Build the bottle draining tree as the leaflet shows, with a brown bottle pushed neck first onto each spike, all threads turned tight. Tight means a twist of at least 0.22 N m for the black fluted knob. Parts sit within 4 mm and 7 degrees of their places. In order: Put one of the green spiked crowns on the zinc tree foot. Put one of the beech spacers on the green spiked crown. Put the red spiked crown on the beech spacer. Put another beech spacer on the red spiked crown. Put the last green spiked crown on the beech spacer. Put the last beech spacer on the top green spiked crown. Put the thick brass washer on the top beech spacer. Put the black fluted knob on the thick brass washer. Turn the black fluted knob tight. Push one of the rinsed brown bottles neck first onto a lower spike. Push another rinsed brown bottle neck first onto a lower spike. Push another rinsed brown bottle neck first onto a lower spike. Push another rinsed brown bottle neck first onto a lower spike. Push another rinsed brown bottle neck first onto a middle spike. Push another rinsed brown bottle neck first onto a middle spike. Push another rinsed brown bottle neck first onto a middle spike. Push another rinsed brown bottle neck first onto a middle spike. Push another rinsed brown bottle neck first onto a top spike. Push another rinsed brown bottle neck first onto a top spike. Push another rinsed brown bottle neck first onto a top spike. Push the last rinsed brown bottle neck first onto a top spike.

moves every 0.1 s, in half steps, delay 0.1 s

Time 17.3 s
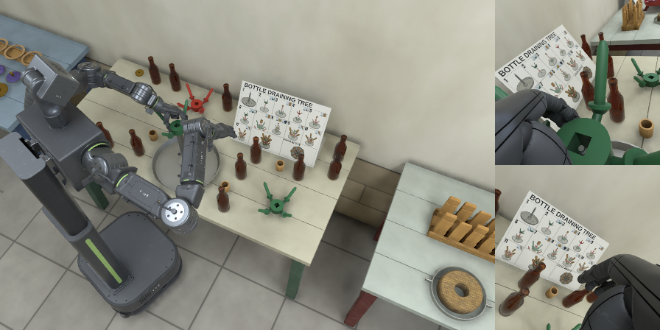C557 R469825483500600500570500572081t513490603i518589604m503590605r489590602l476588586e445794392 L421861527515591461407499463052t514492605i519428605m505427605r491464547l482465543e329835576

L497516499
L497514499
L498514501
L498514501
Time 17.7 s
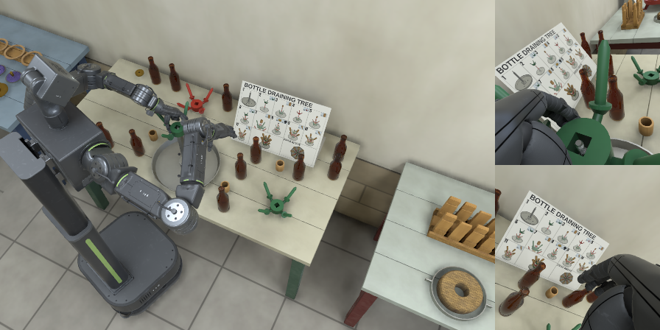C557 R469825483500600500570500572081t513490603i518589604m503590605r489590602l476588586e445794392 L421864527515591461407499463052t513492605i520428605m506427605r491464547l482465543e329836575

L497516499
L497512499
hold
hold
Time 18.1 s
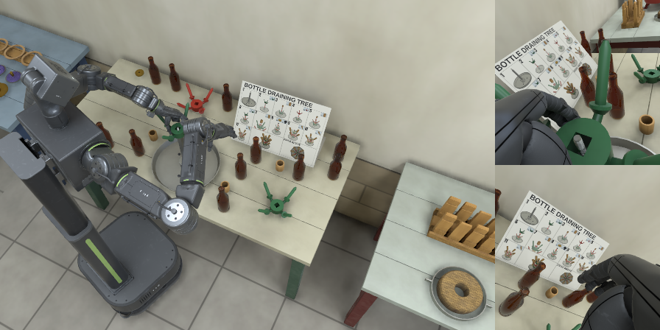C557 R469825483500600500570500572081t513490603i518589604m503590605r489590602l476588586e445794392 L421866528515591461407499463052t513492605i520428605m506427605r491464547l482465543e328837575

hold
L497522499
L497546499e494512494
L497576499
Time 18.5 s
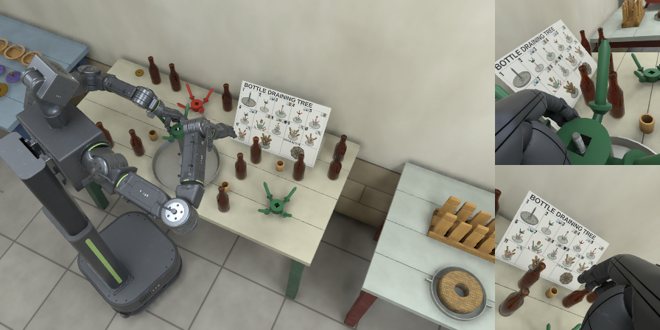C557 R469825483500600500570500572081t513490603i518589604m503590605r489590602l476588586e445794392 L421868528515591461407499463052t513492605i520428605m506427605r491464547l482465543e328838575

L497596499
L497608499
L497614499
L497616499
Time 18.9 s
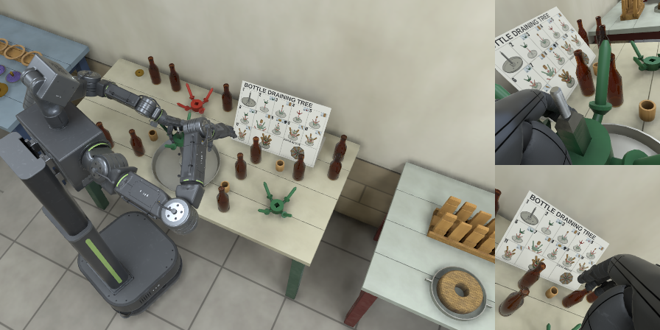C557 R469825483500600500570500572081t513490603i518589604m503590605r489590602l476588586e445794392 L421883528515591461407499463052t513492605i520428605m506427605r491464547l482465543e326843572

L496616498e494540471
L496616498e497536469
L497614499
L497604499
